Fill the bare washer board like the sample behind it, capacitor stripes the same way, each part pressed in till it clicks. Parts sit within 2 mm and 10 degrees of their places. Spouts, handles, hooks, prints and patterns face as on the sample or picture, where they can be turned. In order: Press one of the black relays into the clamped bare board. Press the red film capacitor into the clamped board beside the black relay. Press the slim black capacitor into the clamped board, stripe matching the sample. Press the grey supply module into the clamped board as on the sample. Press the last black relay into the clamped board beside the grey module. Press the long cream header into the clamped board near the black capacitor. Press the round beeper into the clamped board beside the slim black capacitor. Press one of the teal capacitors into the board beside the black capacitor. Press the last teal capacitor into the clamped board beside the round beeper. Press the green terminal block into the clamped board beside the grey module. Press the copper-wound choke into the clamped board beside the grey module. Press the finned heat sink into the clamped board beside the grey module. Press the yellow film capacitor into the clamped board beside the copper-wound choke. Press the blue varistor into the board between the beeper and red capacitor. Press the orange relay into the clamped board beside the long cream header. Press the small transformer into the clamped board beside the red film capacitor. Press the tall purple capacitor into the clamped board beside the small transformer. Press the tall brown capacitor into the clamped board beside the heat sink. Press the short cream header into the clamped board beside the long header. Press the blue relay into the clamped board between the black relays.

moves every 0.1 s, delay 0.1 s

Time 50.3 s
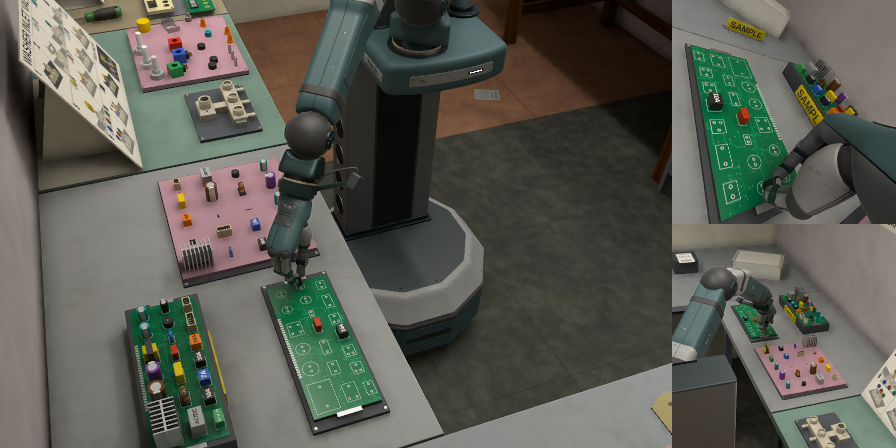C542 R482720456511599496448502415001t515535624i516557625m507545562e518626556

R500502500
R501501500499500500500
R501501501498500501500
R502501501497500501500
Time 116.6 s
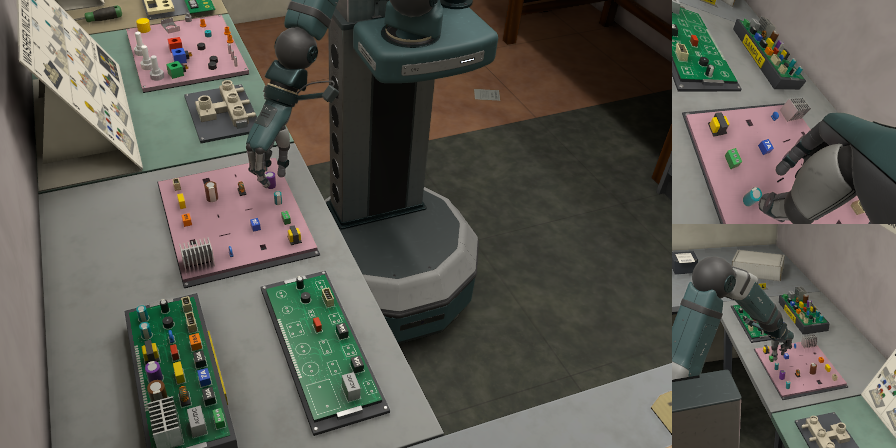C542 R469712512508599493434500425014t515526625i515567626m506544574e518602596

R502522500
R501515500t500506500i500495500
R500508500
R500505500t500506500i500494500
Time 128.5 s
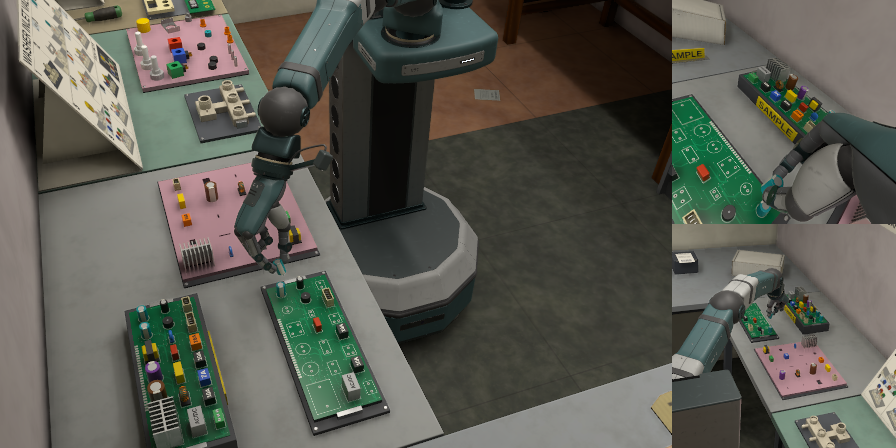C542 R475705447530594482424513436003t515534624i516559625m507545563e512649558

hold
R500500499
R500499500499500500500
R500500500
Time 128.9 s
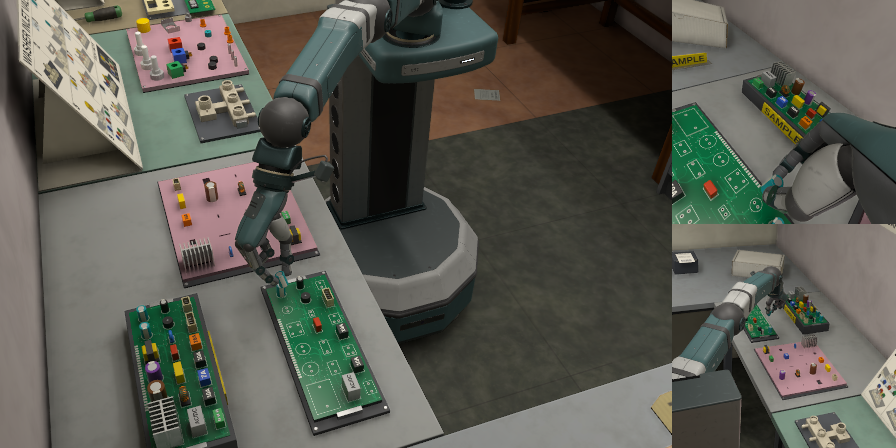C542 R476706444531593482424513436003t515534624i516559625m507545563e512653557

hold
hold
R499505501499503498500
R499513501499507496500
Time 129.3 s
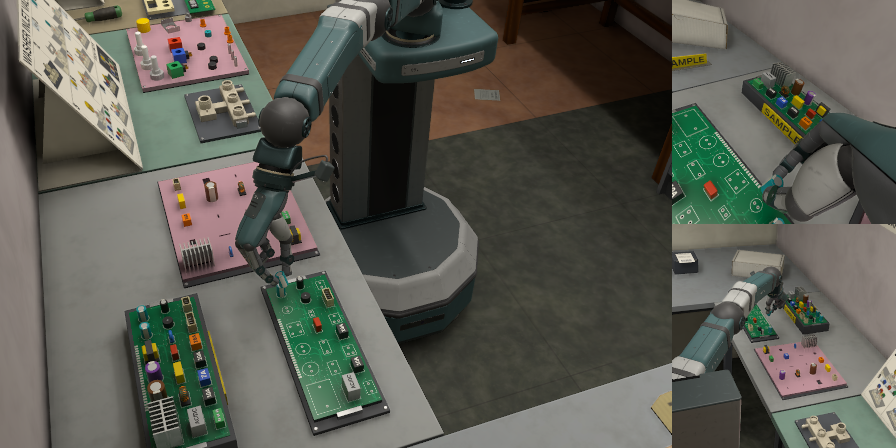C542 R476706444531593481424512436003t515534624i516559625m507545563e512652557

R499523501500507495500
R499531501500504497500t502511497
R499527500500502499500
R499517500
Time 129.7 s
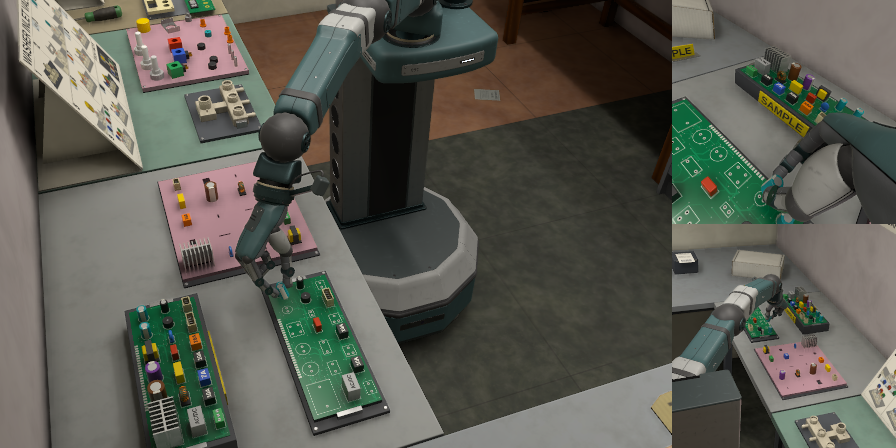C542 R476715444534591478420516443003t515534624i516559625m507545563e512653557

R500508500
R500505500
R500503500
R500503500
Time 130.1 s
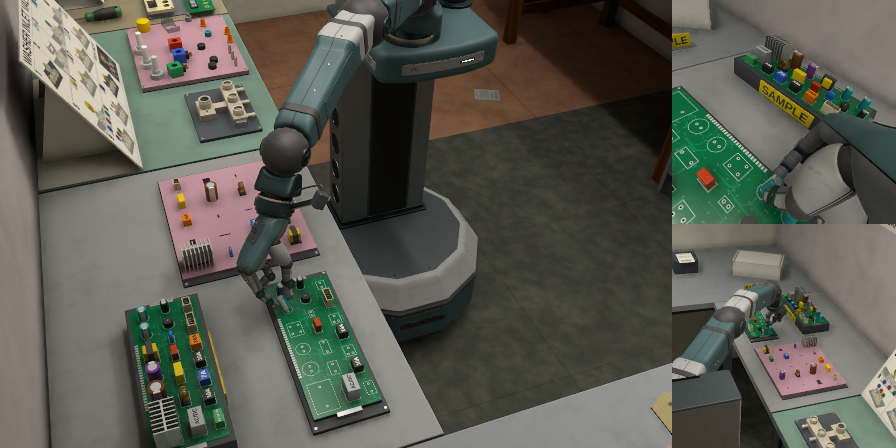C542 R475720444535591478419517443003t516534624i516559625m507545563e512656556

R501501500498501500500
R501501500496501501500
R501501500494501501500
R502501501493501501500
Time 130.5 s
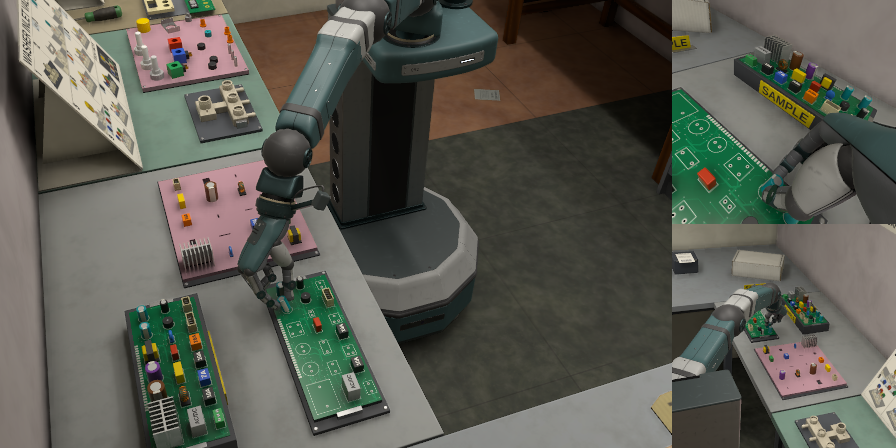C542 R476720444534591475419515443003t516534624i516559625m507545563e512653557

R501501501493501502500
R501501501492501502500
R501501501492501502500
R501501501492501502500
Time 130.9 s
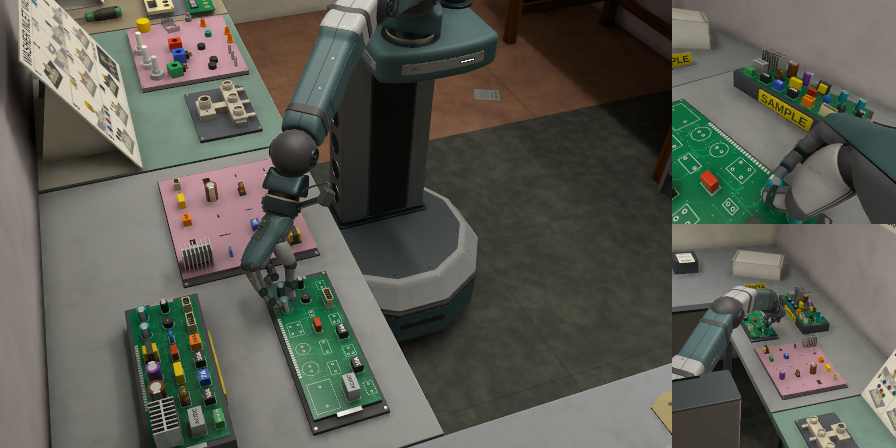C542 R477720444531588463418505444003t516534624i516558625m507545563e513644560

R502501501492501502500
R502502500493501502500
R502502500493500502500
R502502500493500502500
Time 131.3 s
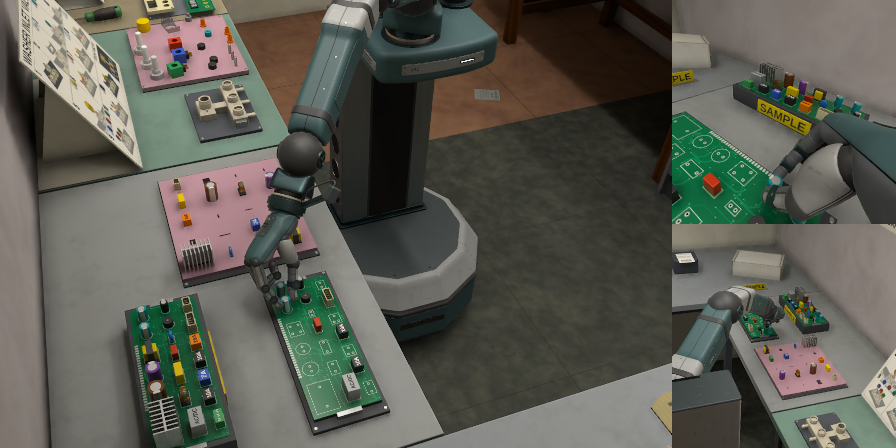C542 R477720444528584454417497444003t516534624i516558625m507545563e514641561

R501502500
R501502499498500501500
hold
R500501499500500500500
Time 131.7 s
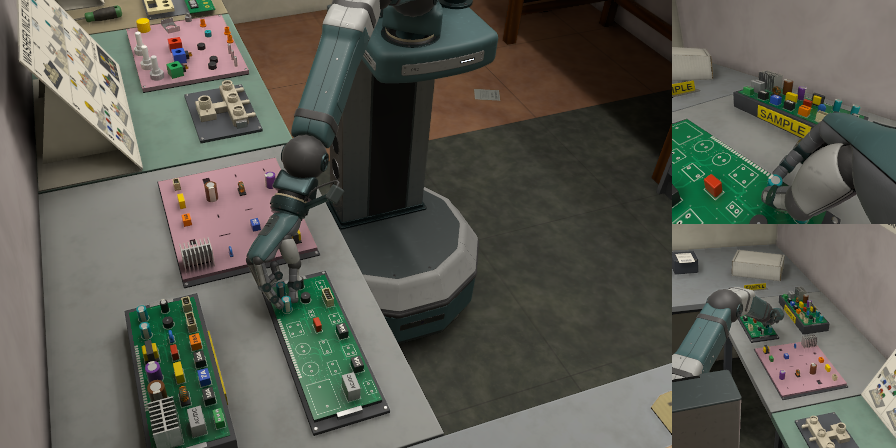C542 R477720444526582448417492445003t516534624i516558625m507545563e514640561

hold
R500502500t502514495i501488495
R501505500t503523491i503480491m500500501
R501509500t503529487i505473486
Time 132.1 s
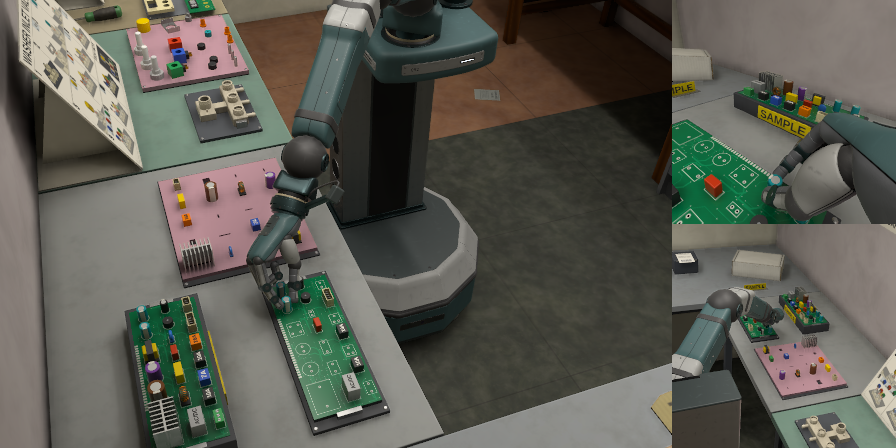C542 R477720444526582448417492445003t516534624i516559625m507545563e514640561

R501513501m499500500
R501516501i505472486m500500499
R501516501
R501514500i504472486
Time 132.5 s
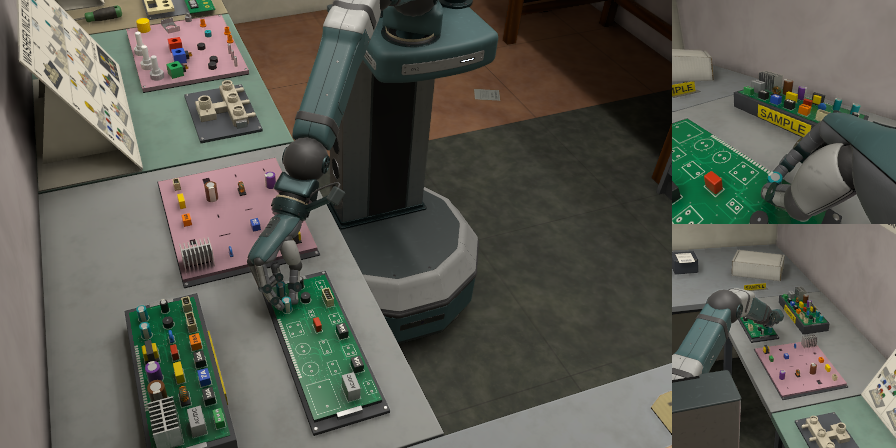C542 R477722444526581447417491445001t519536623i517559625m506545563e514640561

R500506499
R500498498
R500496498
hold
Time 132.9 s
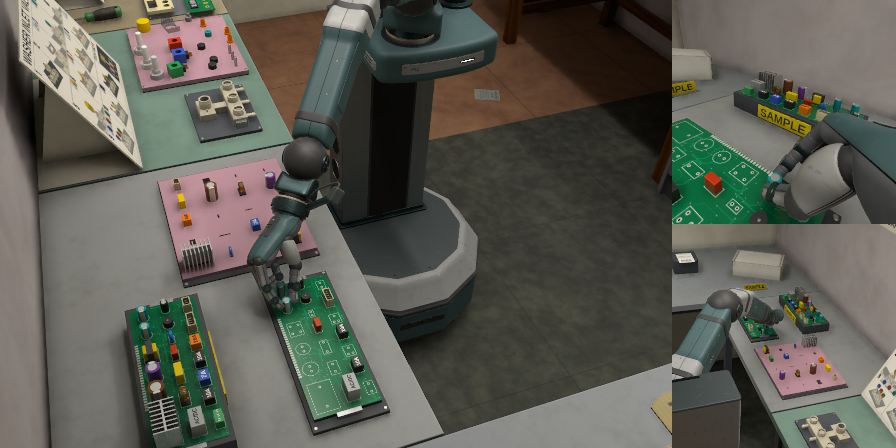C542 R477721444526581448417491445001t518535624i517559625m507545563e514640561

hold
R500499500t502523491i504477490
R500500500t500509497i501491497
Rt500499500i500501500
R500499500t500497500i500503500
R500490501t500497500i500503500
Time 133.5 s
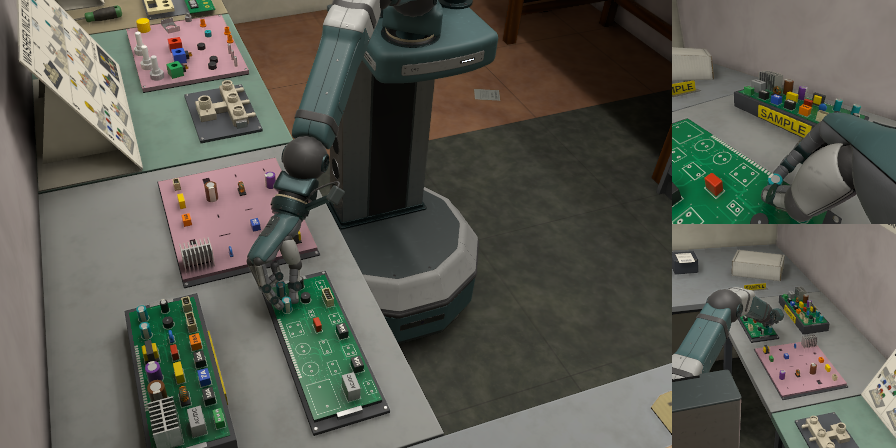C542 R477721444526582448417492445004t517534624i516559625m507545563e514640561

R500479502501499501500
R500469509503495507500
R500466518505490513500t499494500i500506500m500499505
R501474527508485520500t499493500i500507500m500499504
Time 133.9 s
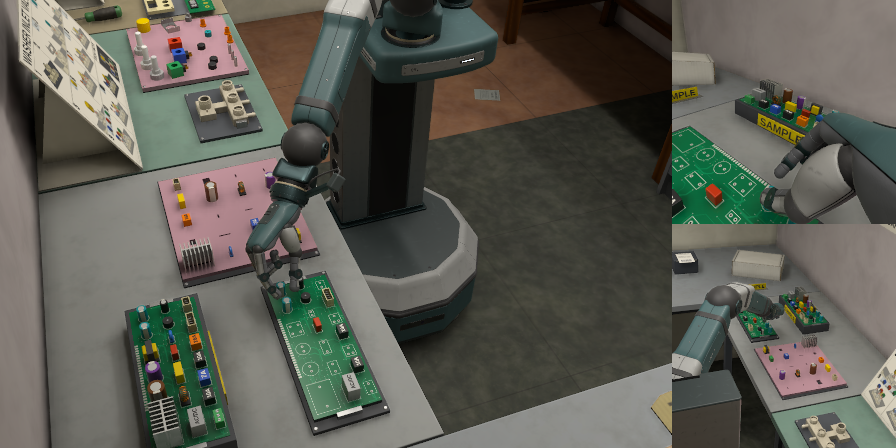C542 R477711447523585452421488440008t517531624i516563625m507545563e515630566

R502487533510482524500m499499508
R502496535511480526500t499497500i499503500m499500506
R502499535511480526500m500500506
R502501535511480526500m500500502
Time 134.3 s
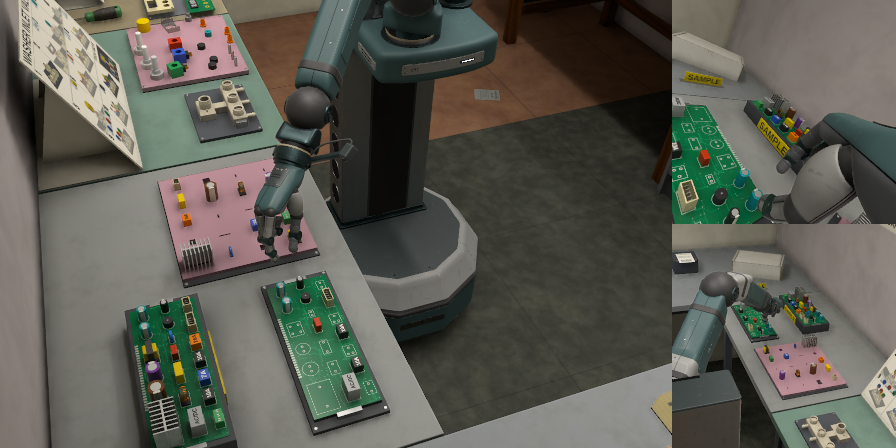C542 R477706462501595468447473419017t516524624i515570625m506543571e518618575

R502503535512480526500m500500502
R502504536512480526500
R502504536512480526500
R502504536512480525500
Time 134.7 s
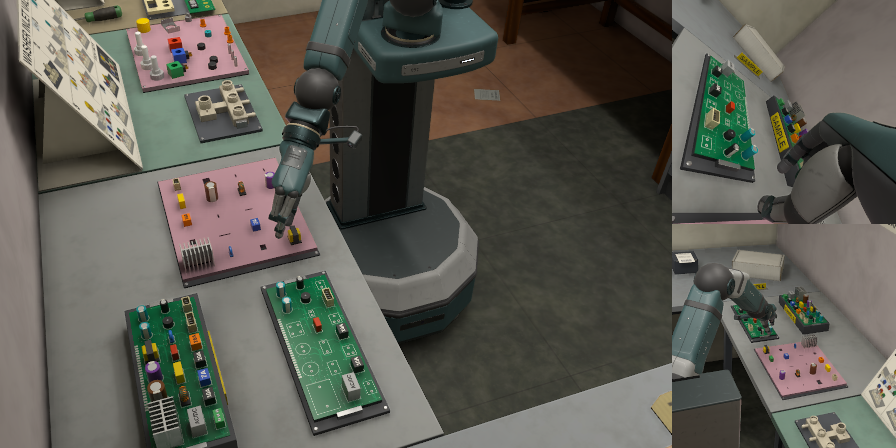C542 R476707476475594478480473406018t515524624i515570625m506543574e520612580

R501505536512480525500
R501505536511481525500
R501505533510483523500
R500504526509487517500
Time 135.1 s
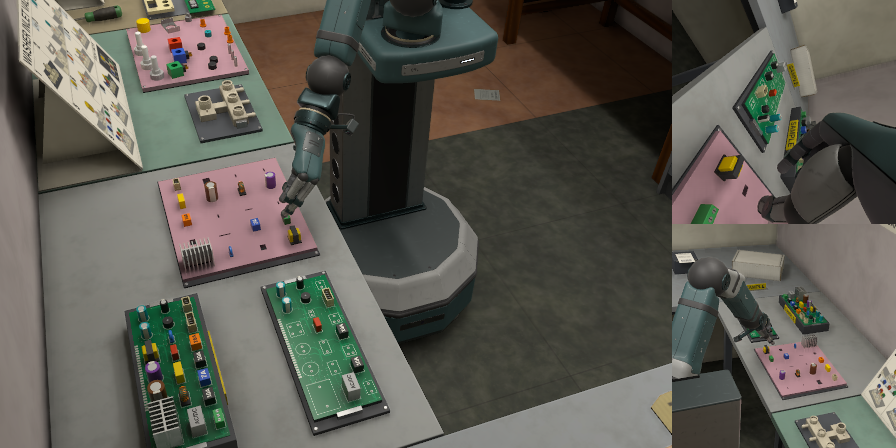C542 R476709493444580481520491403018t515524624i515570625m506543574e523604589

R499503517506491512500
R499502509503495506500
hold
hold
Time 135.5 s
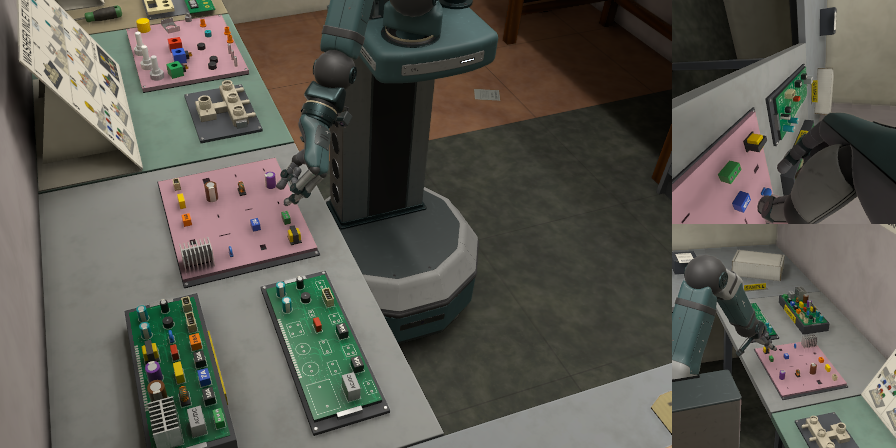C542 R476709499434572479532502405018t515524624i515570625m506543574e523603591

hold
R500507499
R500515499501500500500
R500524499
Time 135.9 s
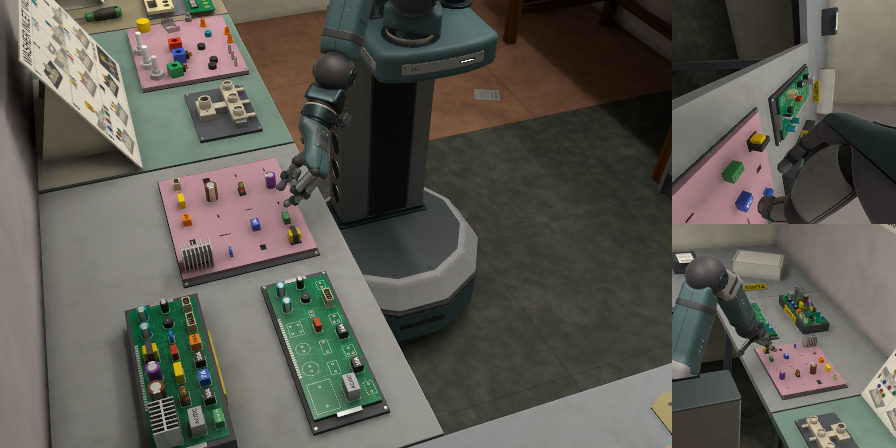C542 R476711499434573480532502405018t515524624i515570625m506543574e523604590

R500527500500500500500
R500523500
R500515500t500504500i500496500
R500508500
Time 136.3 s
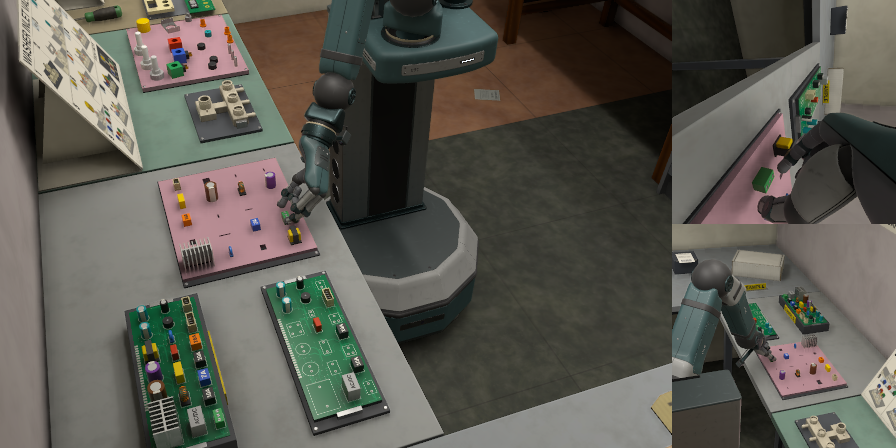C542 R475721499434573480532503405018t515524624i515570625m506543574e520609584

R500504500i500496500
Rt499503500i500496500
Rt499503500i500496500
Rt500503500i500495500
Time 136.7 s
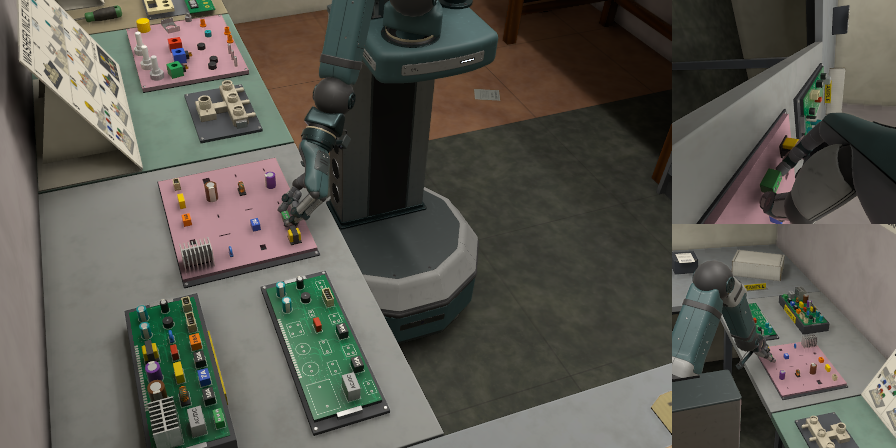C542 R475723499434573480532503405011t515528624i515565625m506543574e519610583

Rt500503500i500495500
Ri501497499
Rt501507498i501493497m500500497
R500499500t502511496i502490496
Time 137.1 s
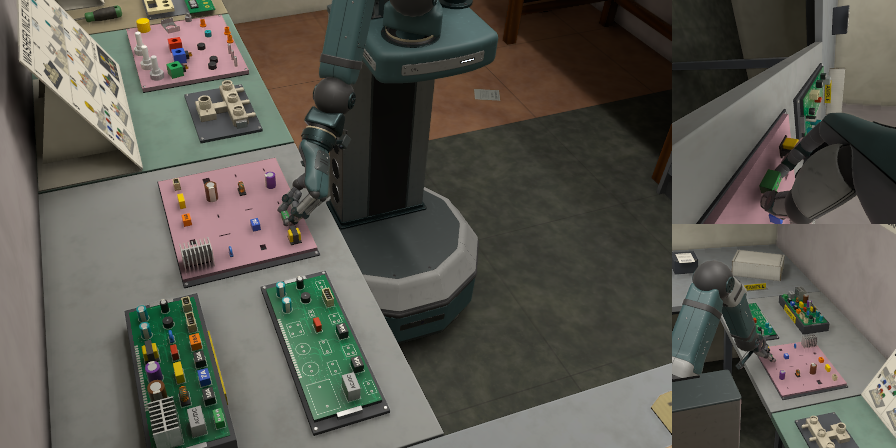C542 R475723499434573480532503405009t515529624i515563625m506543574e519610583

R500490500t501511497m500500497
R501479499t501511497i501490497m500500497
R503464494500500499500m500500497
R506456485499500498500m500500497
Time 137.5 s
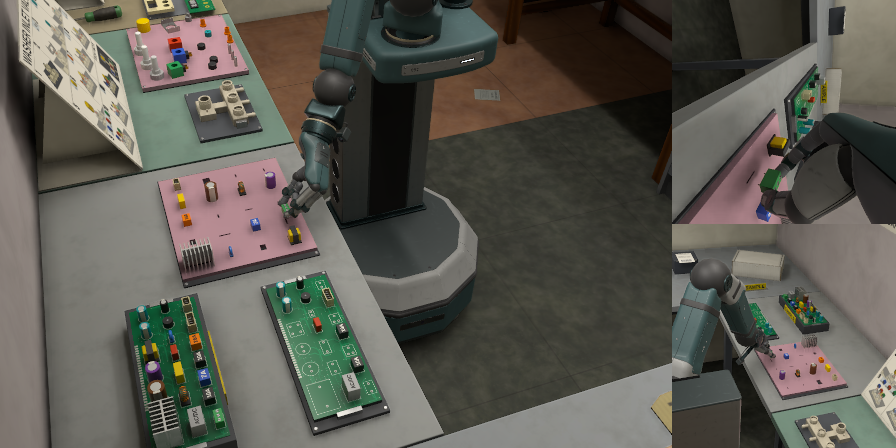C542 R476717499435573480532503405008t515530624i515562625m506543570e521608585

R514467466498499495500
R521485448498499493500m500500497
R523499442498499492500
R522503446497500492500m500500497
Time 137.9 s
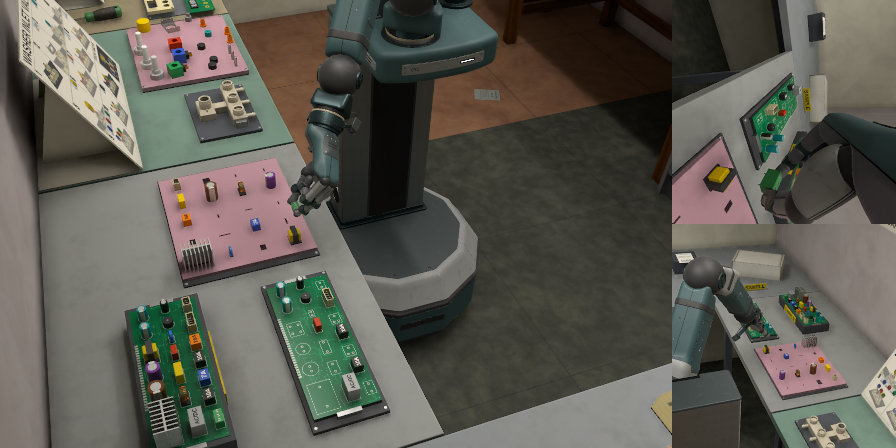C542 R482706482441577477533498406008t515530624i515562625m506544566e524606586

R519504459497500494500
R514504472498500496500
R508502486m500501498
hold
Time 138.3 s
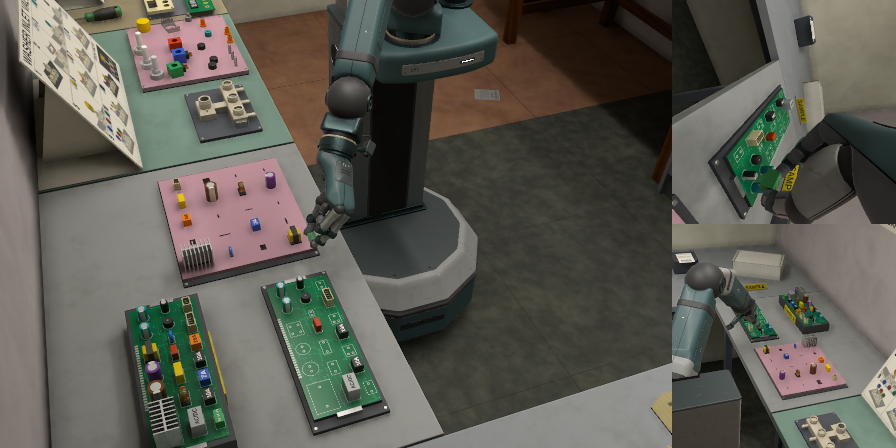C542 R489707466447581476532493406008t515530624i515562625m507544564e525615575

hold
hold
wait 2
B503500500
B511500500
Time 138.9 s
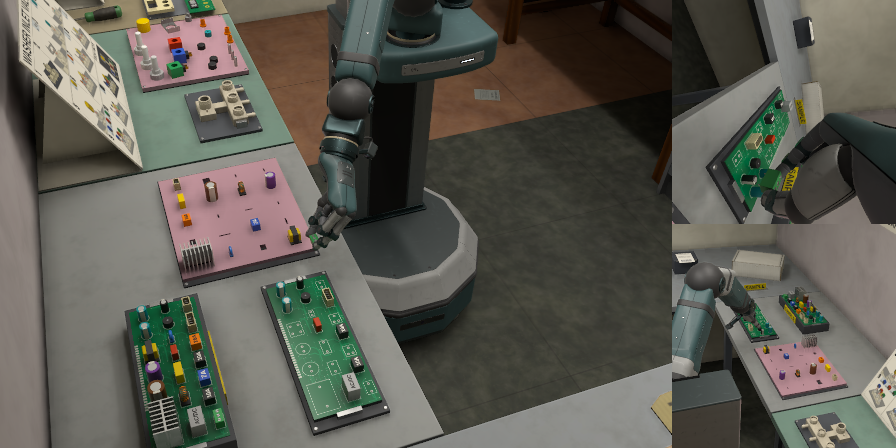C542 R490707466447581475533492406008t515530624i515562625m507545563e525615575

R500500499 B523500500
B535500500
B546500500
B554500500
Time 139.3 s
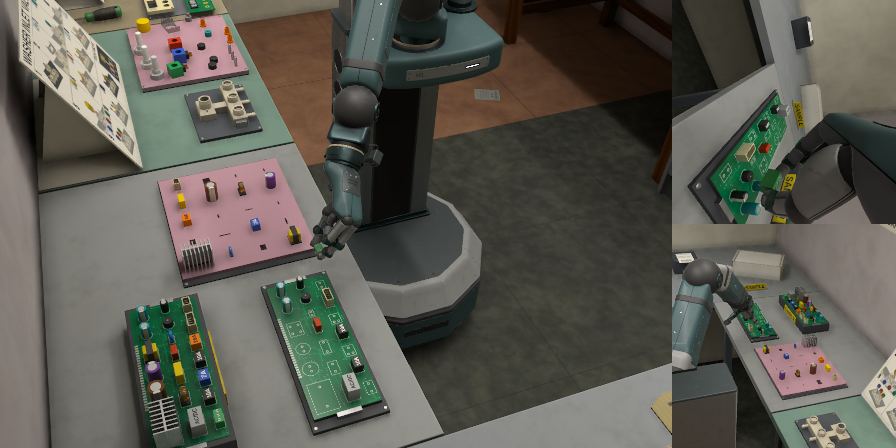C542 R493707458447581475533492406008t515530624i515562625m507545562e528615567

B560500500
B564500500
B565500500
B564500499
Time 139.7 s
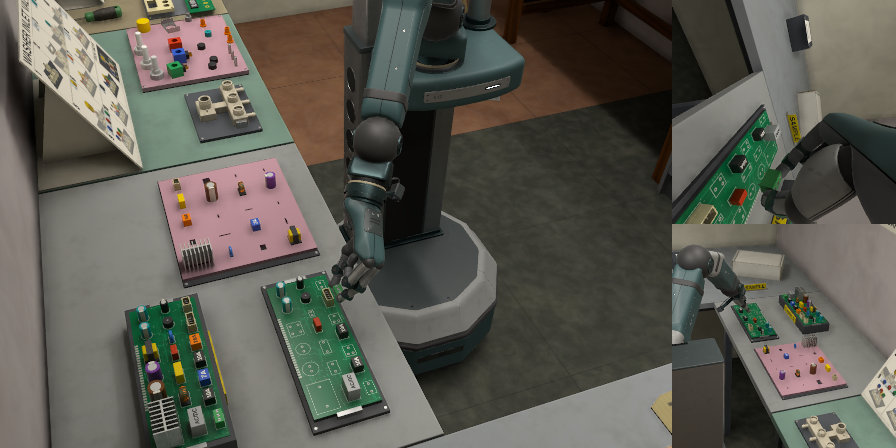C542 R502707430447581475533492406008t515530624i515562625m507545562e539615536

B561500499
B555500500
B546500500
B536500500
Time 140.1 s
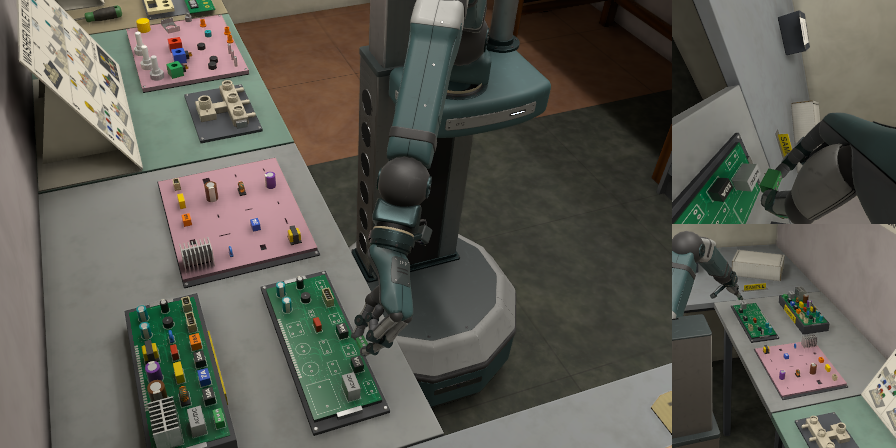C542 R509707409447581475532492406008t515530624i515562625m507545562e545615518

B525500500
B513500500
hold
hold
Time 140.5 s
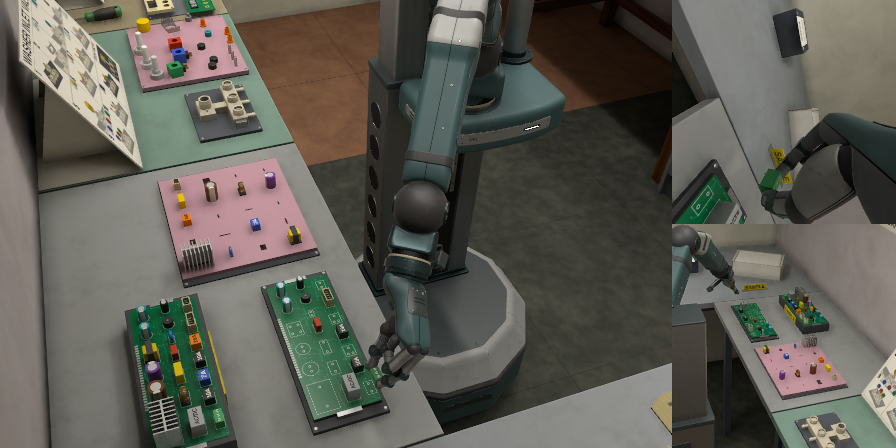C542 R513707397447581475532492406008t515530624i515562625m507545562e549615507

hold
hold
R498505508501500501500
R495511517
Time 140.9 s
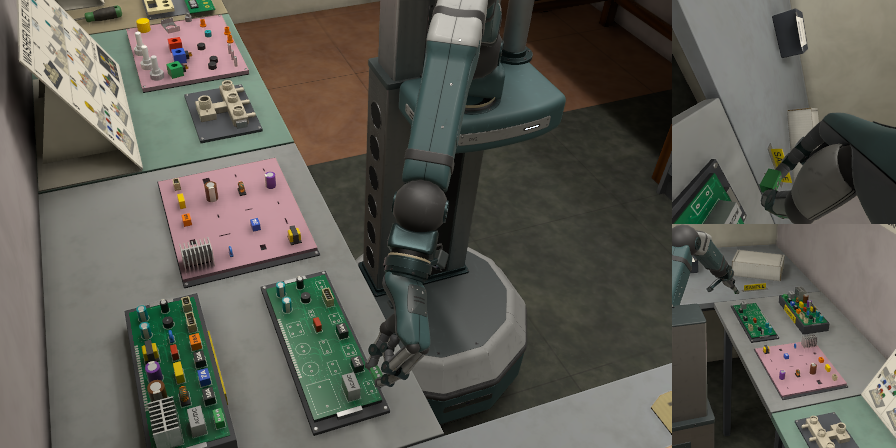C542 R513707398447581475532492406008t515530624i515562625m507545562e549615507

R495523518501500501500
R496531513501500501500
R498528507
R499517503
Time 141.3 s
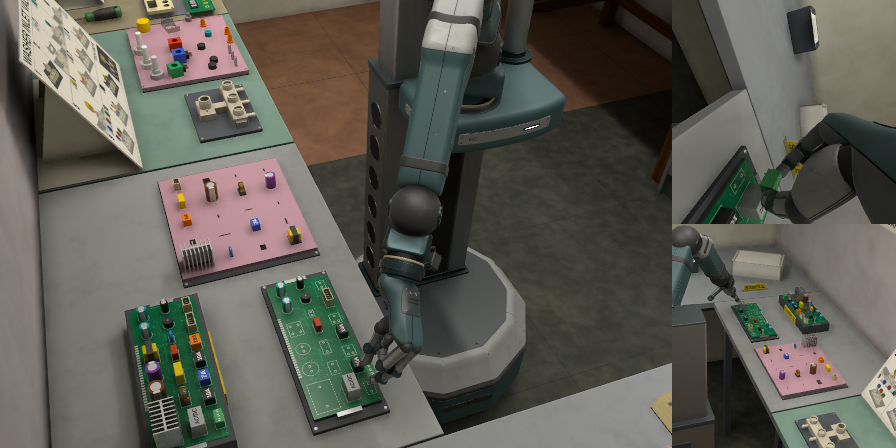C542 R511716404446581477532494406008t515530624i515562625m507545562e547615507

R500509501
R500505500
hold
R500502500501500500500
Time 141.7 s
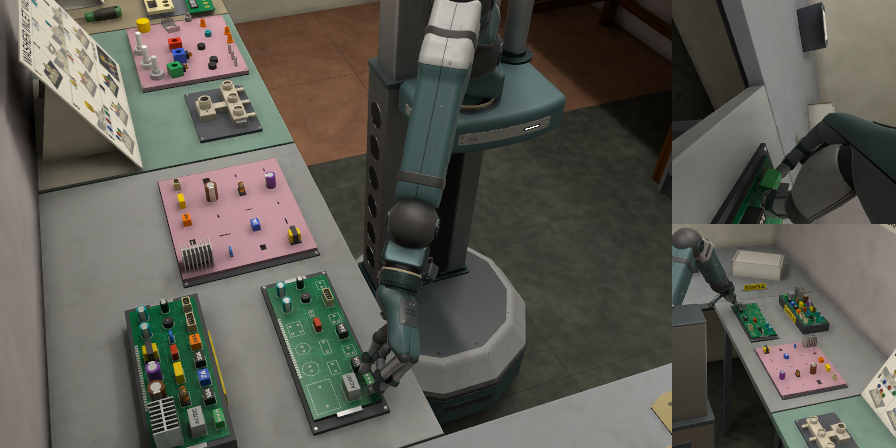C542 R511721405445580477532494406008t515530624i515562625m507545562e547618505

R500501500502500499500
R501501499503500498500
R501500499504501498500
R501500499505501498500
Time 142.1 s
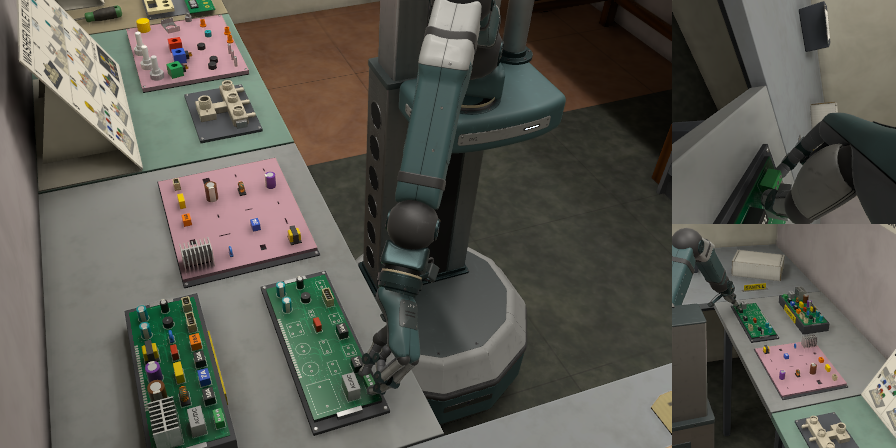C542 R511722405447582479532497405008t515531624i515563625m507545562e547618504

R501500499505500498500
R501501499504500498500
hold
R500501500501500499500
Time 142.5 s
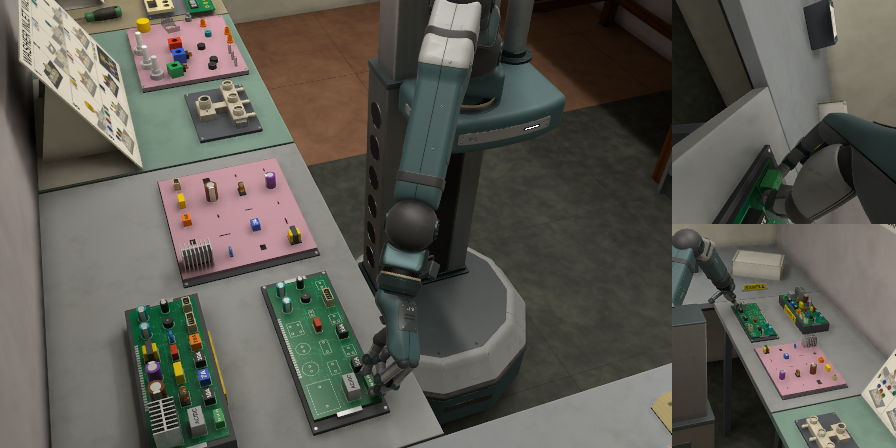C542 R511722405449585485532502405008t515531624i515562625m507545562e546619504

hold
hold
R501504500t501513496i502486496m500500501
R501508501t502523492i504477492
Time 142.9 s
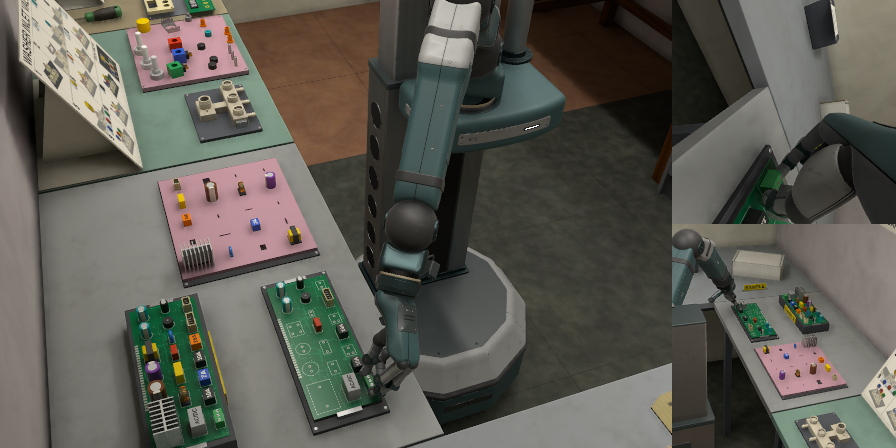C542 R511722405449585486531503405008t515531624i515563625m507545562e546619504

R501512501t504528489i505472488
R501514502t505528489
R501514502i505471487
R501512501m500501500
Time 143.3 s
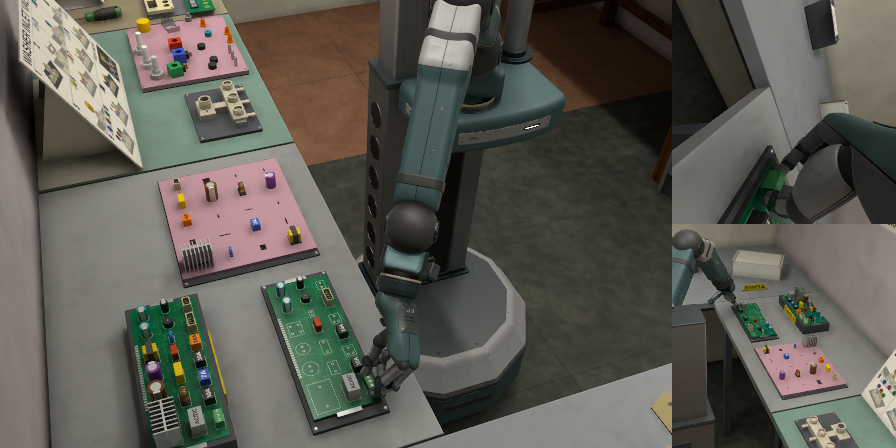C542 R511723405449584484531501405007t513532623i516562625m507544563e546619503

R500505500502500499500
R500498500
R500497500
hold
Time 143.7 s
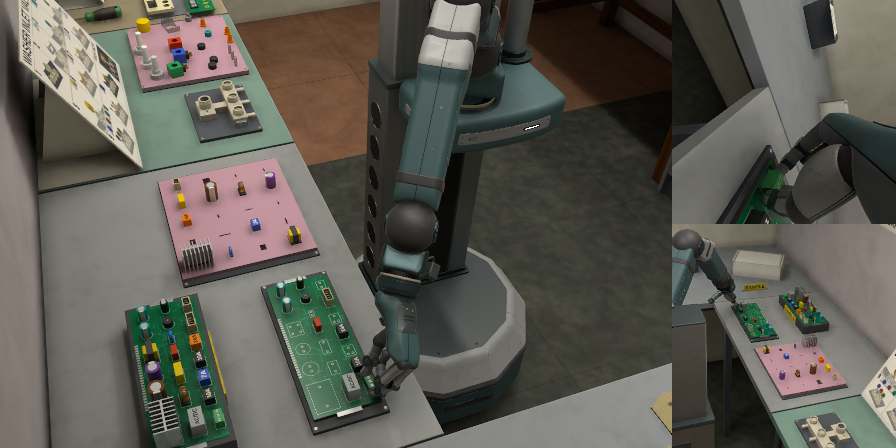C542 R511722405449585485531502405007t514531624i517562625m507545563e546619504

hold
Rt501515496i501485495
R501500500t499500500i500499500
Rt500498500i500502500
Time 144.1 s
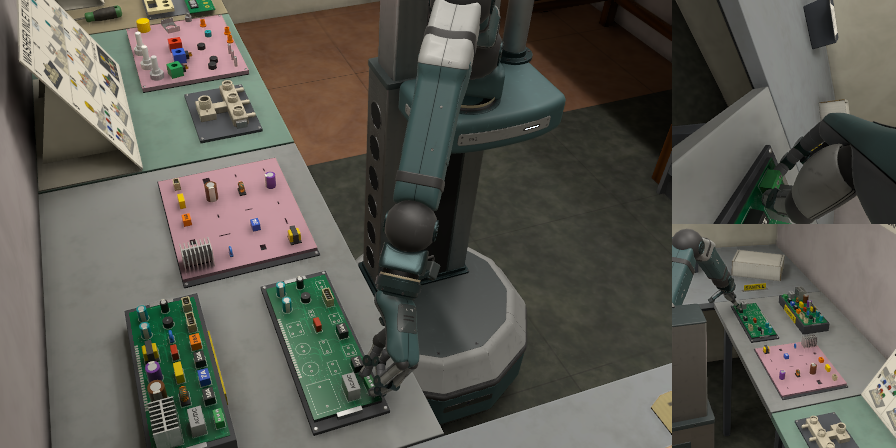C542 R511722405449585485531502405008t514531624i516562625m507545563e546619504

R500499500t500496500i501504500
R500491500
R499481502
R496469508500502499500i499501500m500499504
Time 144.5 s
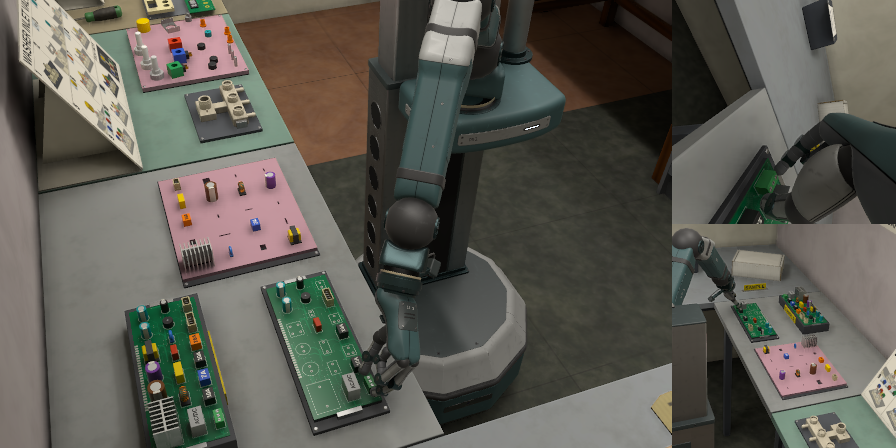C542 R511719405449585485531502405014t514527624i517566625m507545563e547618504

R490463518500505497500t501501500i498499500m500498511
R481471534500510495500t502508498i499493498m500499509
R474484548499515492500t501503500i499497500m500500506
R470493555499518491500t501508498i501492498m500500501
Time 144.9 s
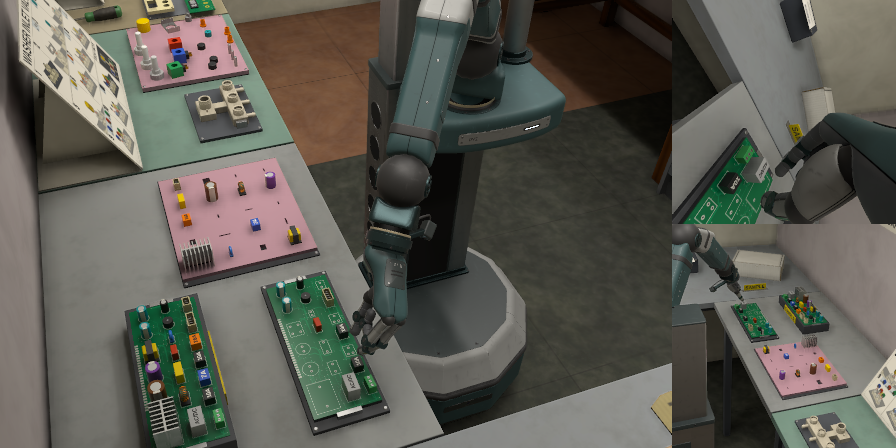C542 R506707416453588490521500402007t515531623i516563625m507544573e547609514

R469496556499518491500t500499501i499501501m500500501
R468498557499519492500t501508498i501492497m500500499
R468500557499520492500t499496501i499503501m500500501
R468501557498521492500t499496501i499504501
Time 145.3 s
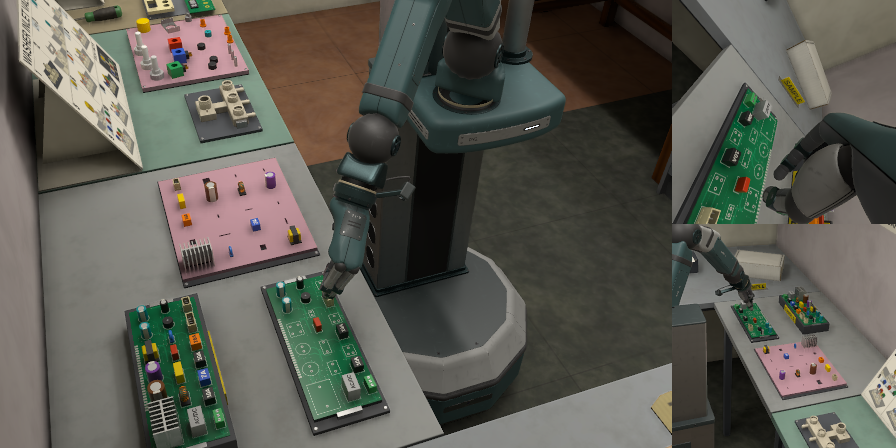C542 R494705440463593500493497400000t516535623i516557624m507544573e545601527

R467501558498521492500t499495502
R467501559498522493500
R467502559497522493500
R467503559497523493500
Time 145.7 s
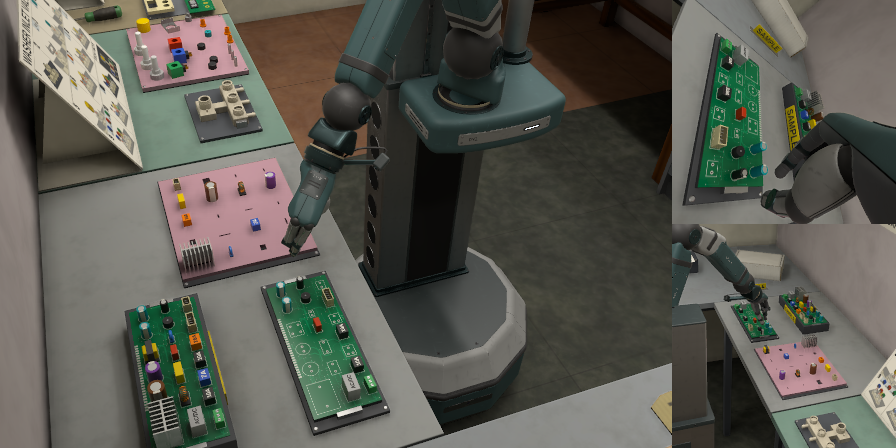C542 R481706464475597506462496408008t515530625i515563625m507544574e544597538

R467503559497524493500
R466502560496524493500
R467503561496525494500
R467503561496525494500
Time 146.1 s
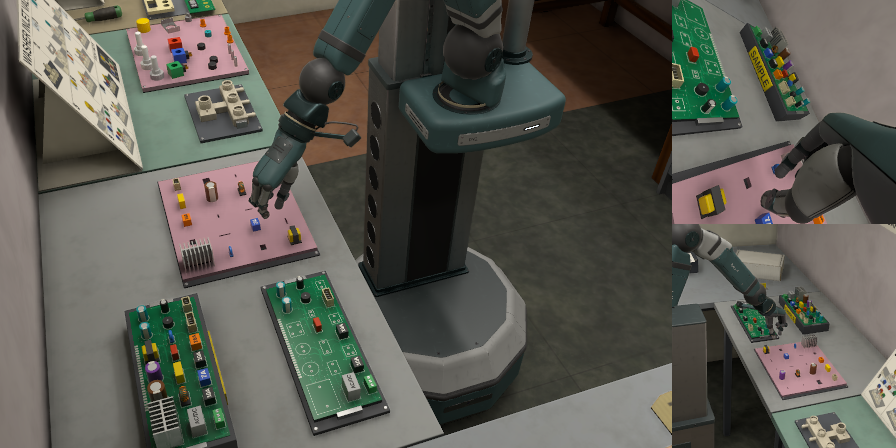C542 R469707488488599506432496427008t515530625i515563625m507544574e543594546

R467503561496525494500
R469502558496523495500
R472502553496521496500
R479502541497517497500
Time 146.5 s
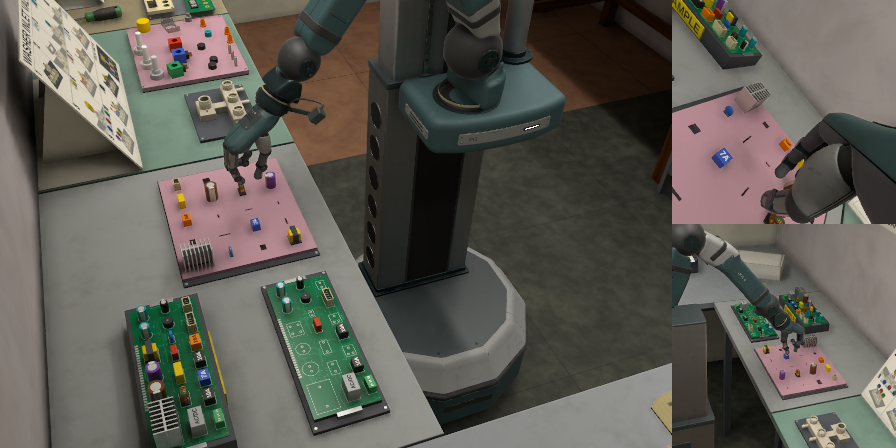C542 R456708514499600501409499459008t515530625i515563625m507544574e539594554

R485502529498511498500
R491501517499506500500
hold
hold
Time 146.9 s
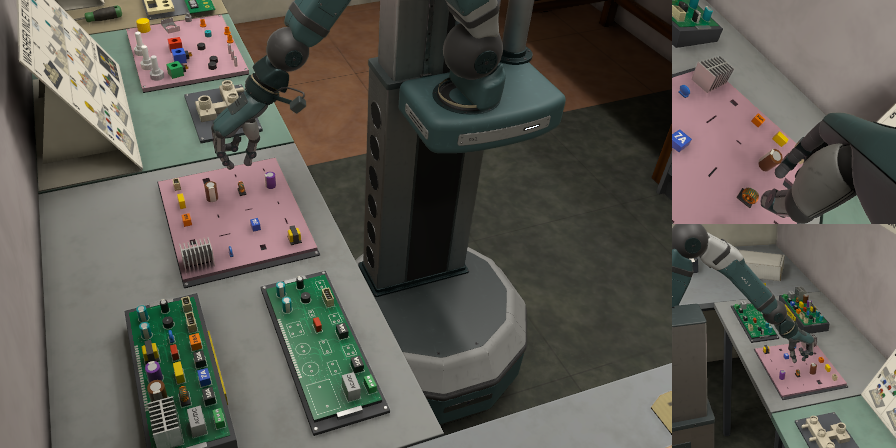C542 R452709521500600498405500469008t515530625i515563625m507544574e538595555

hold
hold
hold
R500507499501499500500
R500515498
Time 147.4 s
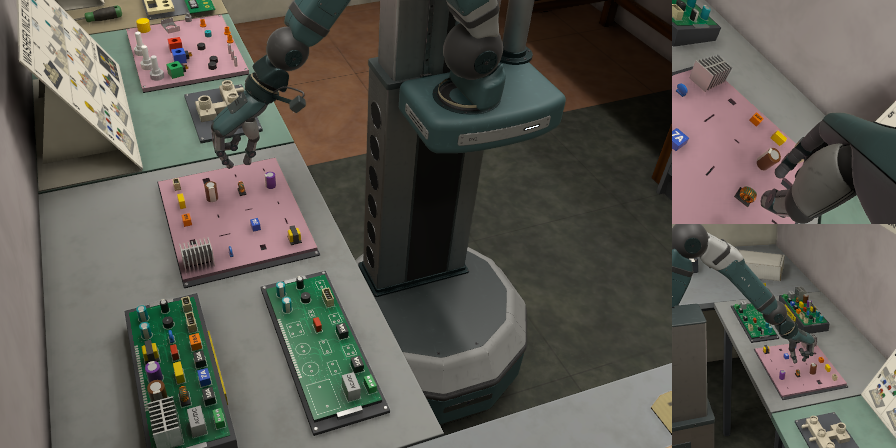C542 R452709521500600499405500469008t515530625i515563625m507544574e537595556

R501524498
R501528499500500500500
R500523500
R500515500t500507500i500496500
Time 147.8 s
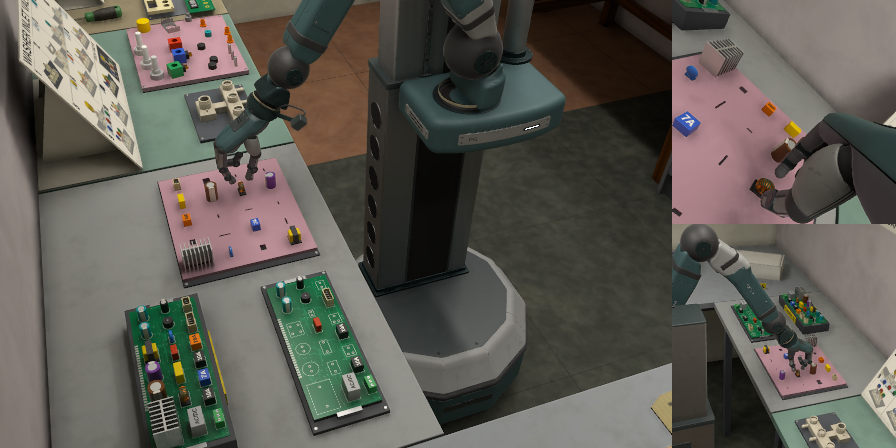C542 R452720521500600499405500468008t515530625i515563625m507544574e529598553

R500508500
R500505500t500506500i500495500
Rt500506499i500495500
Rt500506500i500495500
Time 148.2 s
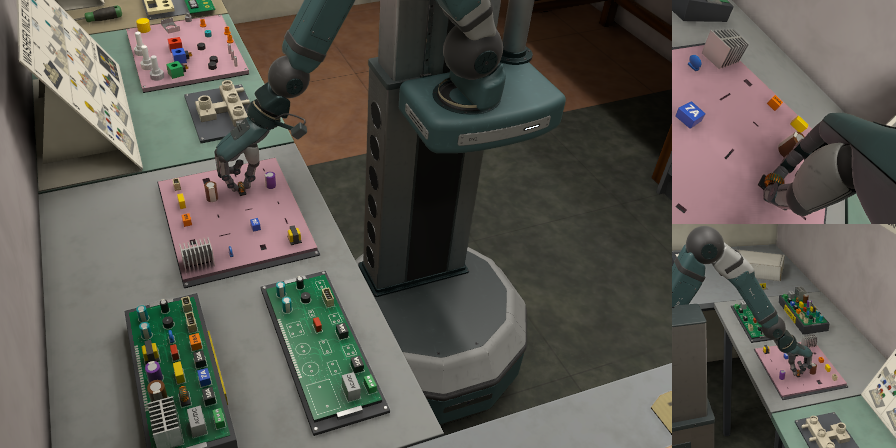C542 R452723521500600499405500468000t515537625i516558626m507544574e528599552

Rt500502500i501495500
Rt501503499i501496499
Rt501507497i501493497m500500497
Rt501511496i501491496
